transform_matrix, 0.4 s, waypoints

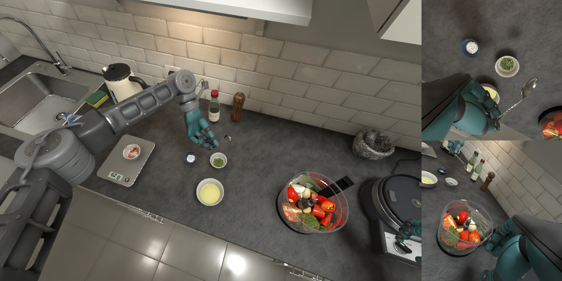R 302 -443 248, 0 0 -100, 91 42 0, 31, tips 15 24 125, 24 70 126, 6 70 126, -10 40 66. L 539 42 200, -57 -78 -25, 11 -37 92, 0, tips 14 -40 125, 24 -54 125, 5 -51 125, -10 -43 56. Base. Head 8 58. Camera 228 10 723, 53 7 -85, 14 -99 0
right matrix: -0.417 0.909 -0.001 0.302 0.909 0.417 0.002 -0.443 0.003 0.000 -1.000 0.248; gripper: 0.031; thumb: 0.015 0.024 0.125; index: 0.024 0.070 0.126; middle: 0.006 0.070 0.126; ring: -0.010 0.040 0.066
left matrix: 0.812 0.106 -0.574 0.539 -0.502 -0.374 -0.780 0.042 -0.298 0.921 -0.250 0.200; gripper: 0.000; thumb: 0.014 -0.040 0.125; index: 0.024 -0.054 0.125; middle: 0.005 -0.051 0.125; ring: -0.010 -0.043 0.056
base: 0.000 0.000 0.000
head: 0.140 1.011

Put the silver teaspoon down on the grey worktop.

right matrix: -0.418 0.909 -0.001 0.302 0.909 0.418 0.002 -0.443 0.002 0.000 -1.000 0.248; gripper: 0.032
left matrix: 0.884 -0.184 -0.430 0.611 -0.465 -0.446 -0.765 0.180 -0.051 0.876 -0.480 0.136; thumb: 0.014 -0.051 0.121; index: 0.023 -0.051 0.124; middle: 0.005 -0.046 0.122
